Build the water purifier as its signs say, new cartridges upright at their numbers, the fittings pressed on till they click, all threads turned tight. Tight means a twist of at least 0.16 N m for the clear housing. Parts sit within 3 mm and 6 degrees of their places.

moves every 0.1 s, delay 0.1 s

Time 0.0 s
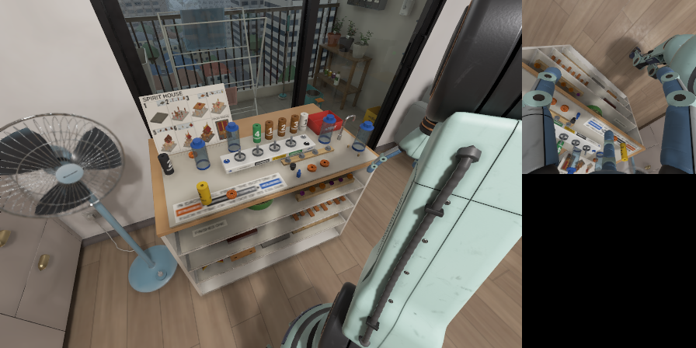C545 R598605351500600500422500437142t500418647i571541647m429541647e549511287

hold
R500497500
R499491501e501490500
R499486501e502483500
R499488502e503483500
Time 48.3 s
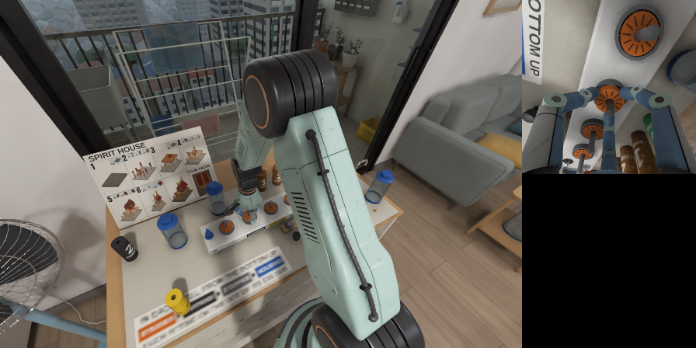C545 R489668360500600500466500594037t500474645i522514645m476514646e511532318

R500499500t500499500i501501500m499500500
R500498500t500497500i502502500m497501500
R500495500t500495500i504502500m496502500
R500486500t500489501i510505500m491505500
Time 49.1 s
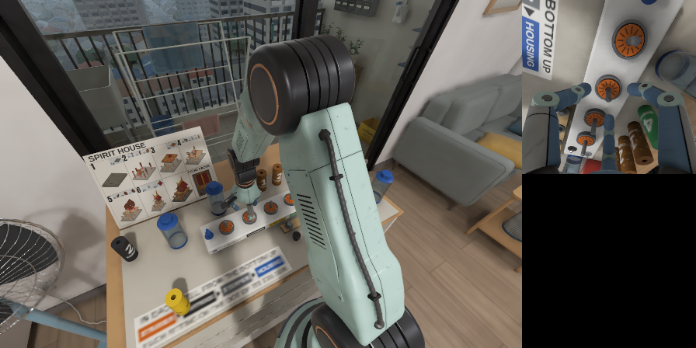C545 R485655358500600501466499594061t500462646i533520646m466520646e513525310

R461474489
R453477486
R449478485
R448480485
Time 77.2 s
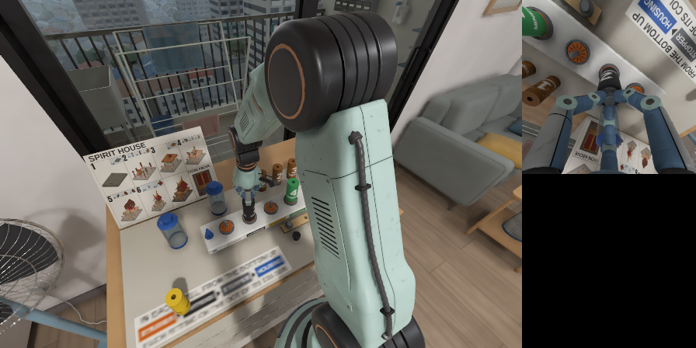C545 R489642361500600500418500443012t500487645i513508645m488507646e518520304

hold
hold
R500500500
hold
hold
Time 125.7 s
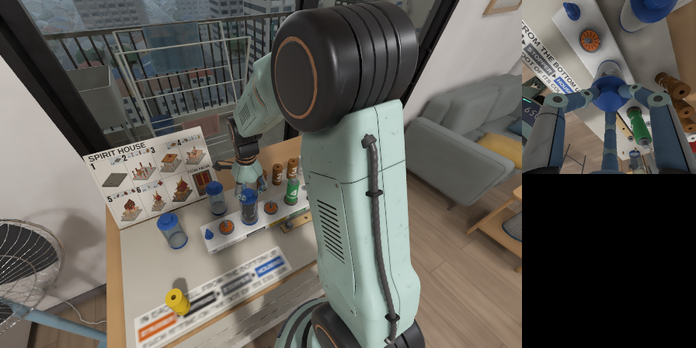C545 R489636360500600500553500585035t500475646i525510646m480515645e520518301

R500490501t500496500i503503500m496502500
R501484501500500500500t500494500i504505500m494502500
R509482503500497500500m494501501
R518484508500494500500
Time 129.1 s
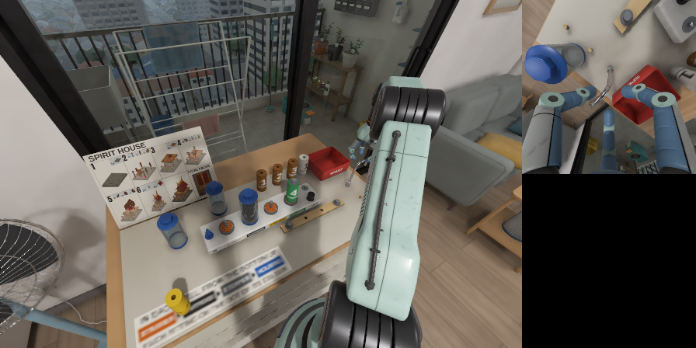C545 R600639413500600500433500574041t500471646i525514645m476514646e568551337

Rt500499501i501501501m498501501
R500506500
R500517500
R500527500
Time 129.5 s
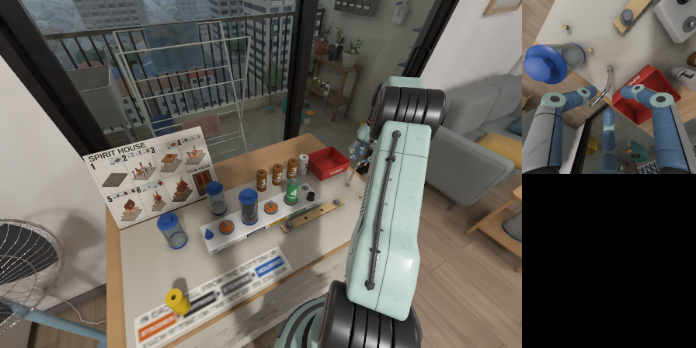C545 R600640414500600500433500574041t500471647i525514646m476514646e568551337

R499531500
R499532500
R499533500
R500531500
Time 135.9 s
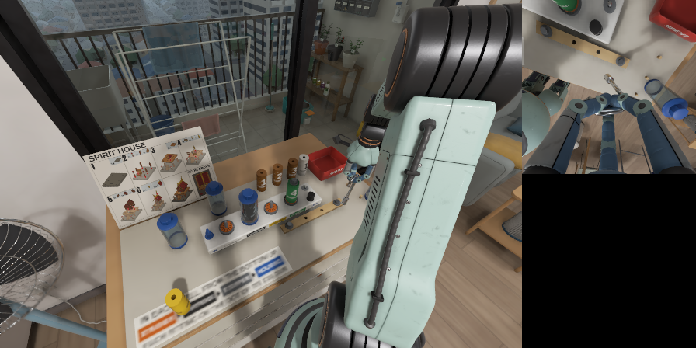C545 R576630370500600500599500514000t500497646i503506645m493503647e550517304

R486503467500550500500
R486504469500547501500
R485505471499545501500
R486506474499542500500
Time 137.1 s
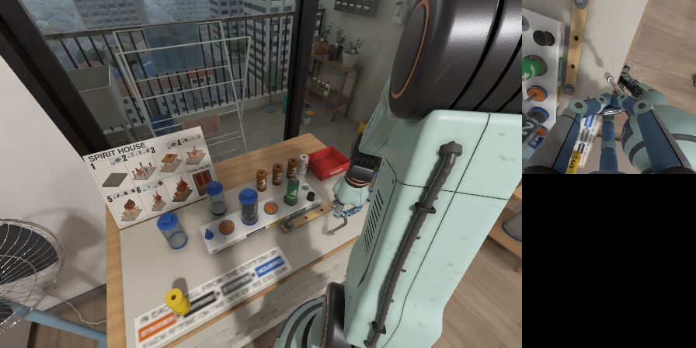C545 R563640344500600500525500403000t500497646i503506645m493503647e543512291

R499509499500506500500
R499508500500504500500
R499505499500503500500
hold
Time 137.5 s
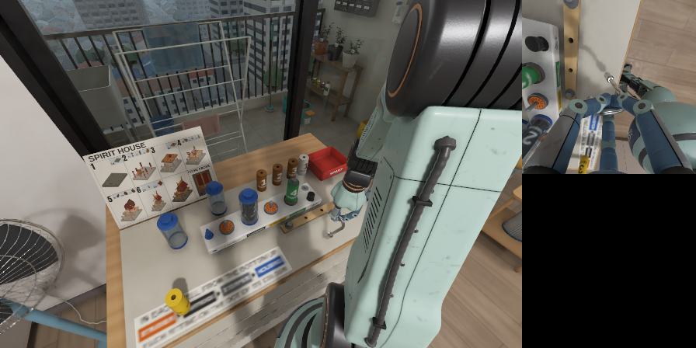C545 R563644344500600500517500402000t500497646i503506645m493503647e544512294

hold
R499498501500496500500
R499495503500493500500
R499493503500491500500
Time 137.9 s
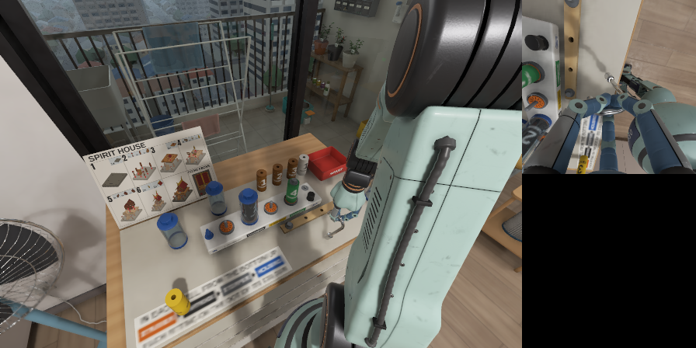C545 R562643344500600500522500403000t500497646i503506645m493503647e543512293

R499493503500490500500
R499493504500489500500
R499492506500487500500
R499491507500483500500
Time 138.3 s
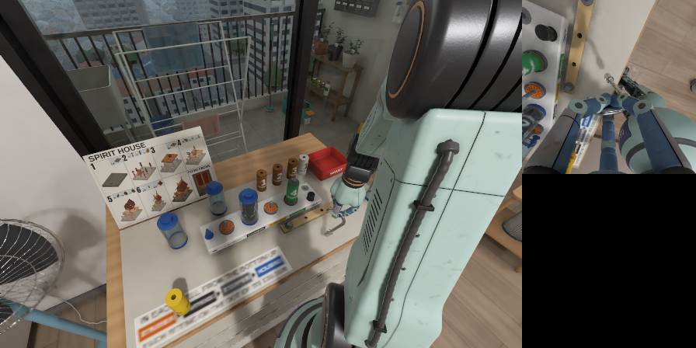C545 R562639346500600500539500408000t500497647i503506645m493503647e543512292

R498491507500480500500
R498491509500477500500
R498491511500473500500
R497491513500468500500
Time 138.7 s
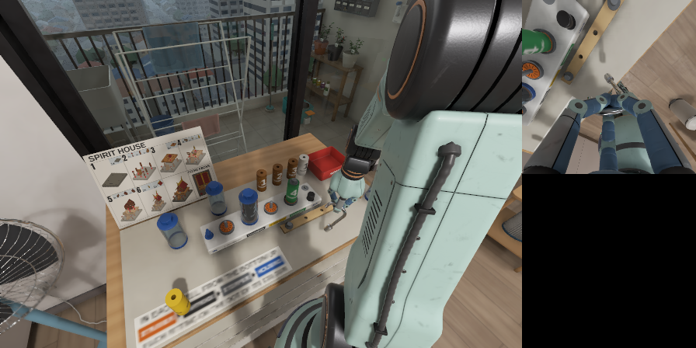C545 R561635350500600500568500427000t500497647i503506645m493503647e542511291

R496491515500464500500
R495491517500460500500
R495491519500455500500
R495492520500452500500
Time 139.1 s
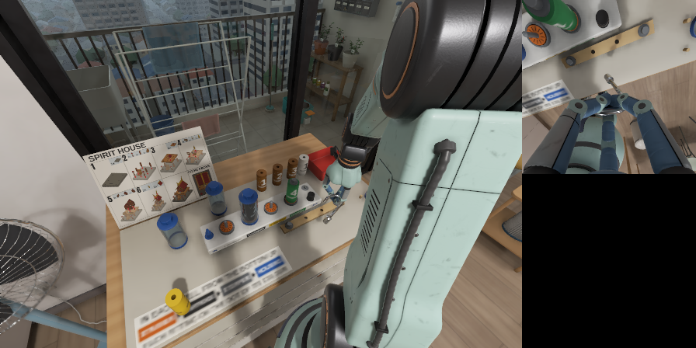C545 R559632356500600500596500471000t500497647i503506645m493503647e542512293

R495493521500449500500
R495494522500446500500
R494494523500445500500
R494495524501444500500
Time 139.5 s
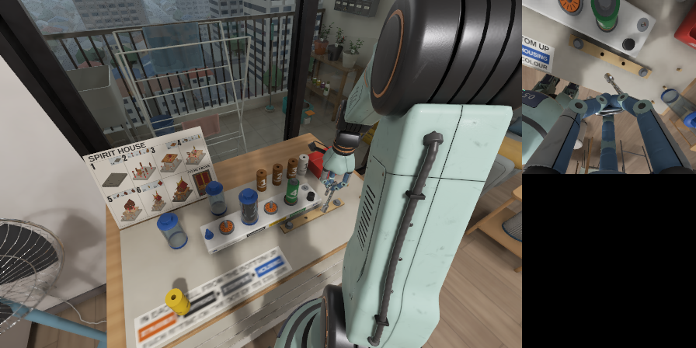C545 R556628367500600500583500556000t500497647i503506645m493503647e542514299

R494496524501443500500
R494497524500443500500
R494497524500443500500
R494498524501445500500
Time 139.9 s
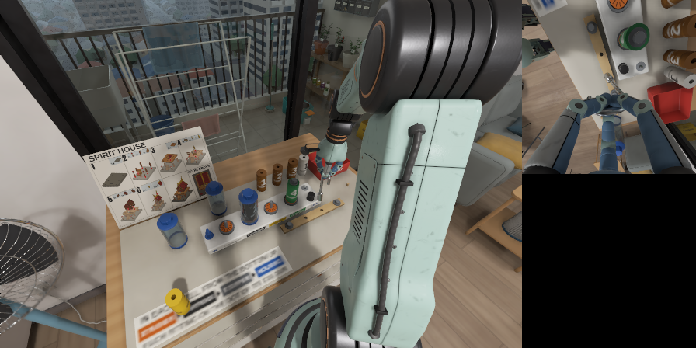C545 R553627377500600500511500599000t500497647i503506645m493503647e542517305

R495500522501448500500
R495501521500450499500
R495502521500452499500
R495502519501455500500
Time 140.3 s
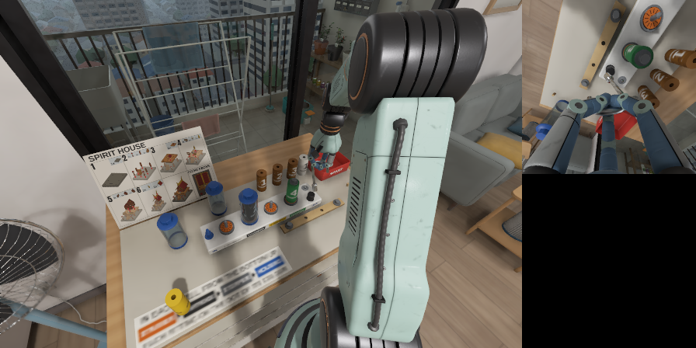C545 R551627387500600500439500580000t500497647i503506645m493503647e541521312

R496502517501459500500
R496503515500464500500
R496504513500468500500
R497504511501472500500
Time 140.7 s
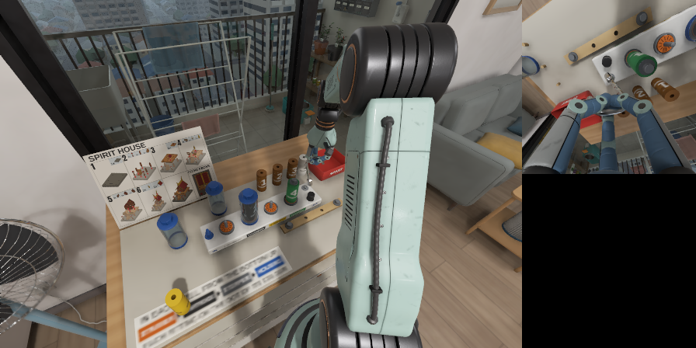C545 R549628393500600500406500535000t500497647i503506645m493503647e541525317

R498505510501475500500
R498507508500480500500
R499507506500484500500
R499507504500489500500
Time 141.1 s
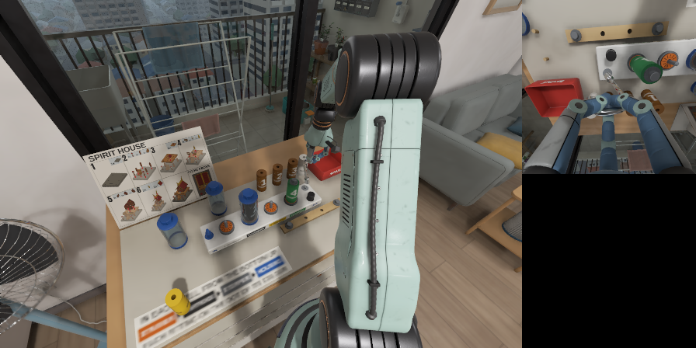C545 R548631397500600500400500504000t500497647i503506645m493503647e541528321

R500506502501492500500
R500507501501494500500
R500507501500496500500
hold
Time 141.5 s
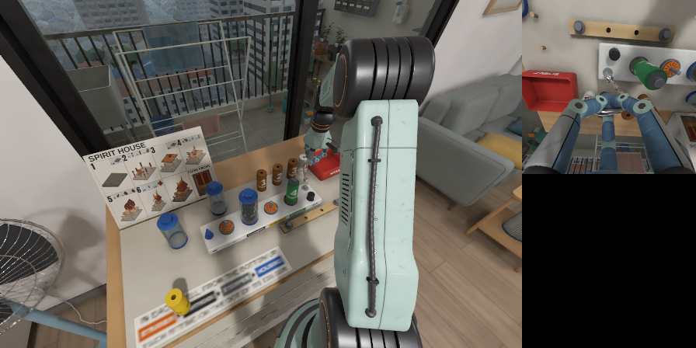C545 R548634398500600500400500494000t500497647i503506645m493503647e541529323

R500501500
hold
hold
hold
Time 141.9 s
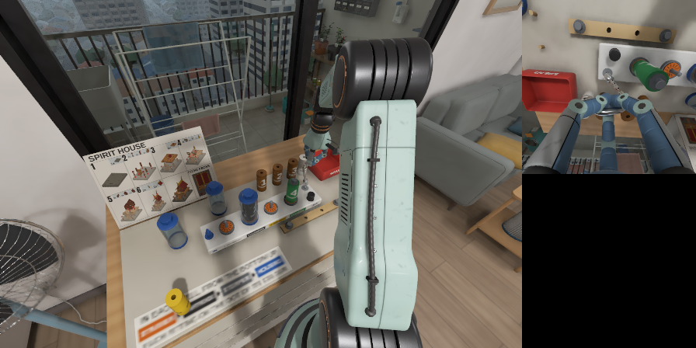C545 R548634398500600500400500493000t500497647i503506645m493503647e541529323

R500501500
R500503500
R500504500
R500505501
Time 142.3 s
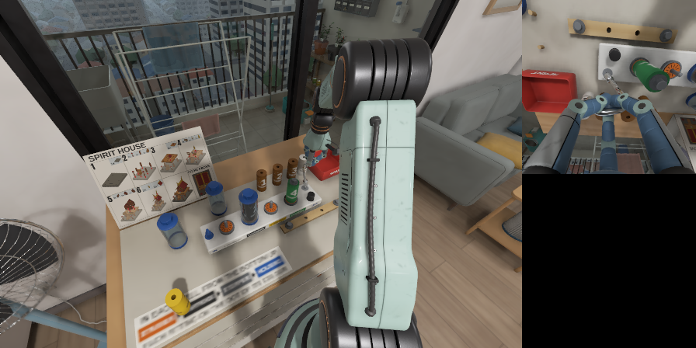C545 R548636398500600500400500494000t500497647i503506645m493503647e541529323

R500505501
R500505501
R500505500
R500504500
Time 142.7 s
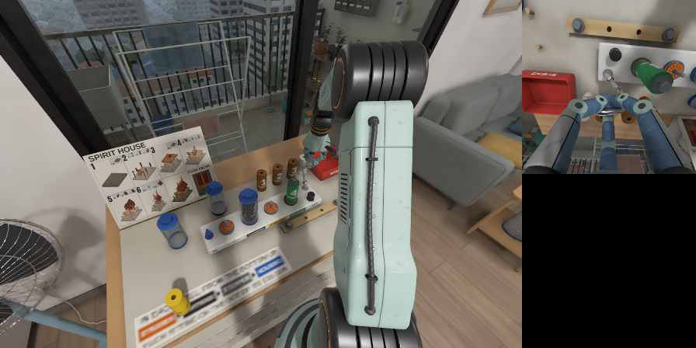C545 R548638398500600500400500494000t500497647i503506645m493503647e541530324

R500503500
R500503500
hold
R500502500
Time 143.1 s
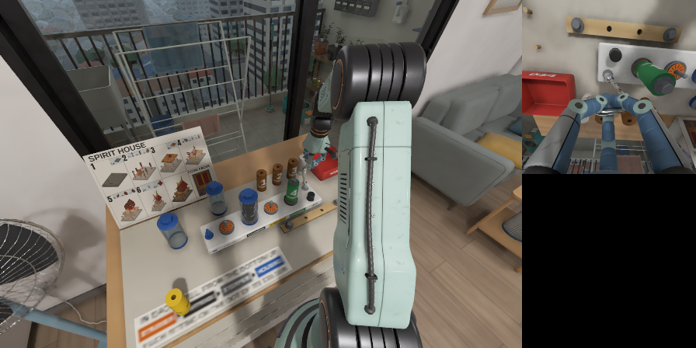C545 R548639398500600500400500494000t500497647i503506645m493503647e541531325

hold
hold
hold
R501500500
R502501500
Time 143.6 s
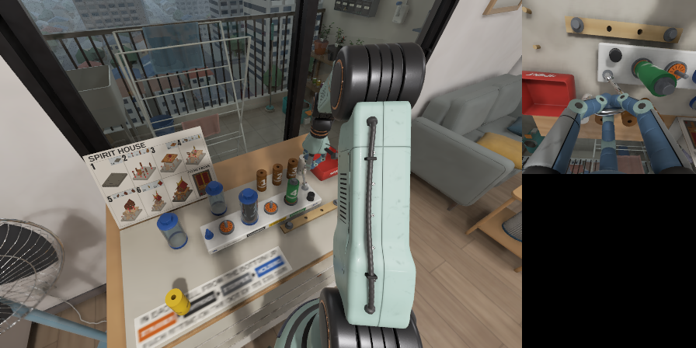C545 R548639398500600500400500494000t500497647i503506645m493503647e541531325

R503502501
R504503502
R506502504t500528478
R508502504
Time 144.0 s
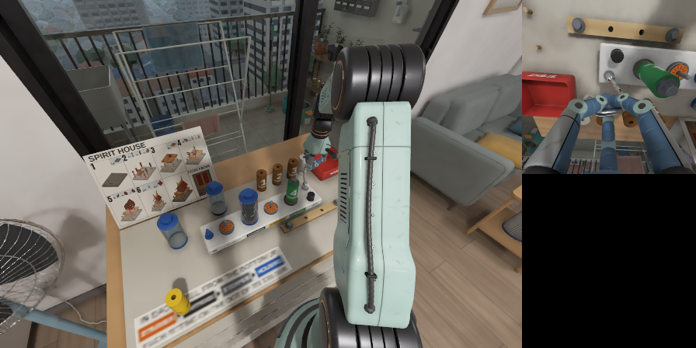C545 R549640399500600500400500494000t500497646i503506645m493503647e542532326

R509502504
R509503505
R508503505t500527479
R508502504t500527481i473480474m533483471
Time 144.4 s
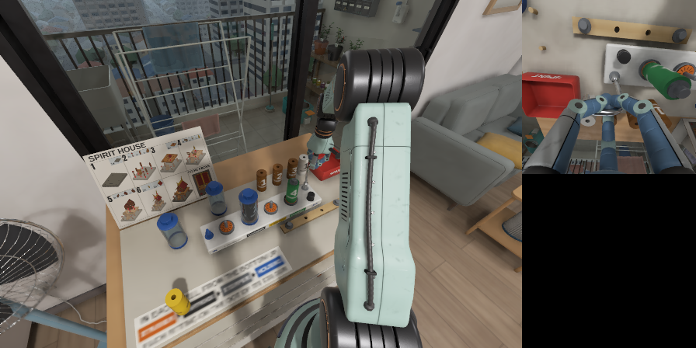C545 R553642401500600500400500494000t500497646i503506645m493503647e544534328

R506502503t500521486i479484482m527486479
R504502502t500515491i486487489m520490486
R502502501t500513492i487488490m519491488
Rt500515491i485487488m521489486
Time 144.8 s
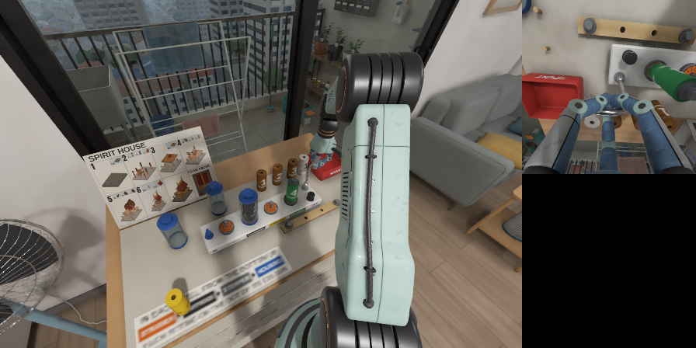C545 R555642402500600500400500494000t500496647i503506645m492503647e545535329

Rt500518488i482485484m524488482
Rt500521486i478484481m527486479
Rt500524484i476482478m530484475
Rt500526481i473481474m533483471
Ri473480473m533483470
Rt500515488i483487483m523489481
Rt500491497i505500497m500502495
Rt500475500i522510502m483513500
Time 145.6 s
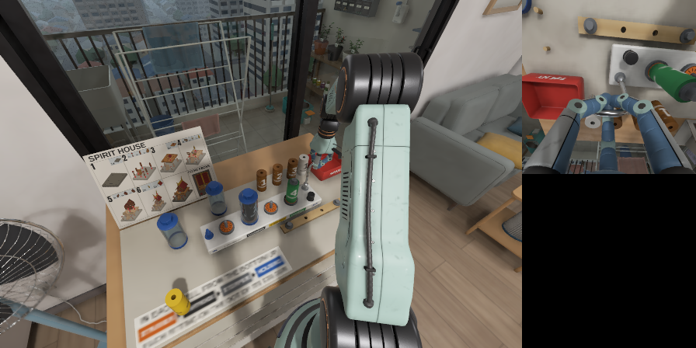C545 R555643402500600500400500494000t500495646i503506644m492502646e545535329

Rt500475501i523511503m481514501
Rm483511503
Rm492505501
Rt500499500i503501500
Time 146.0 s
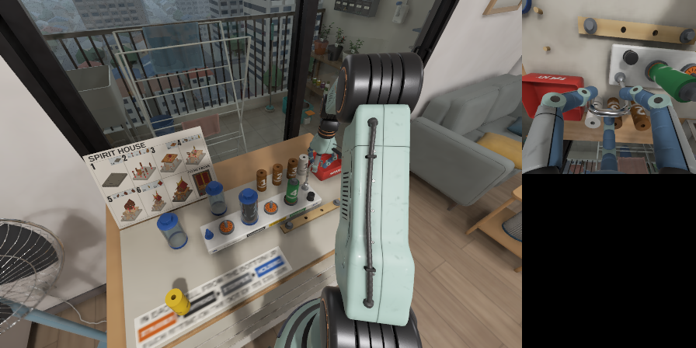C545 R555643402500600500400500494043t500470646i524515646m475515646e545535329

hold
R501500499i500499500
R501500498t500501500m501499500
R500500498
R500500498
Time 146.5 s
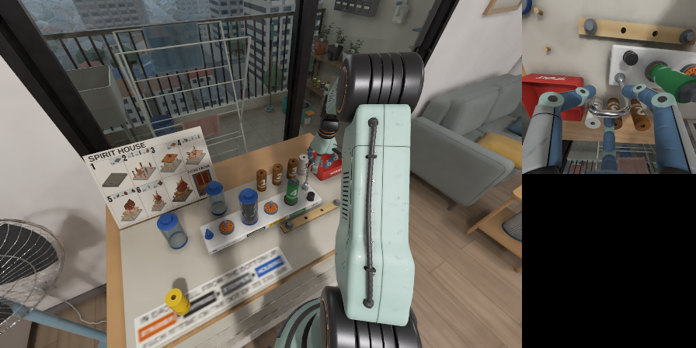C545 R556643402500600500400500494044t500470646i526515646m474515647e545535328

R498500498
R497500498
R494500498
R492500499500501500500
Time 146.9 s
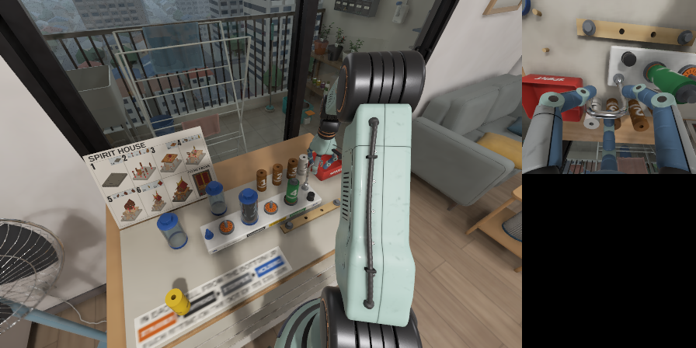C545 R555643401500600500400500494043t500470646i526515646m475515646e544534328

R490502500500505500500
R490504500500509500500
R491507500500512500500
R491509500500516500500
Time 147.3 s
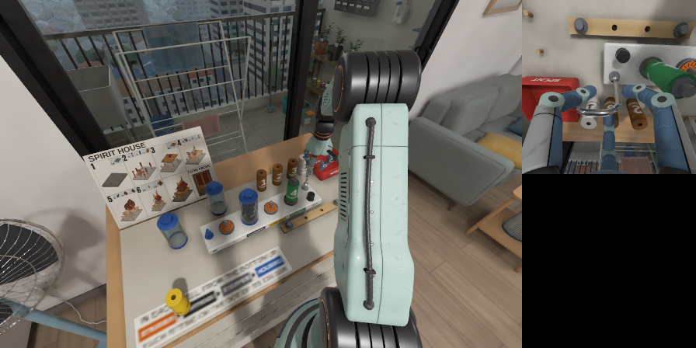C545 R550644401500600500400500503043t500470646i526515646m475515646e543534328

R492510500500520500500
R495511500500522500500
R498512500500522500500
R499512500500522500500
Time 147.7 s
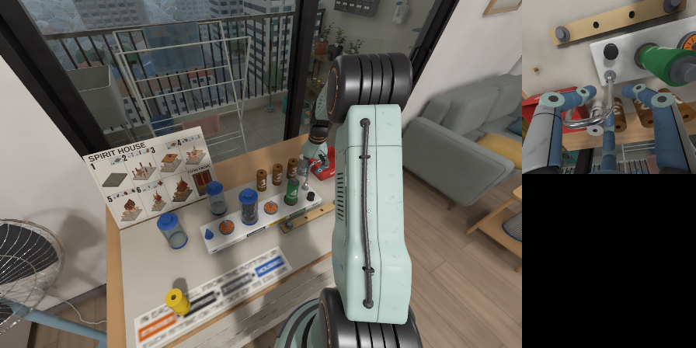C545 R548649401500600500406500533043t500470646i526515646m475515646e542536330

R499512500500521500500
R500512500500519501500
R500512500500516501500
R500511500500513500500
